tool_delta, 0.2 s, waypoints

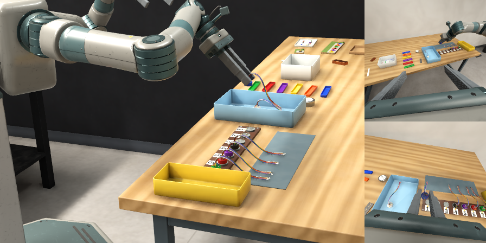R 168 532 1732, 63 73 -28, -40 0 -92, 24. L -109 372 2210, 64 54 -56, -60 -11 -79, 128. Camera 1492, -2 35 93, 100 5 0

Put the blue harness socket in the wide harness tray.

R490434491502500498476 L500500500500500500500
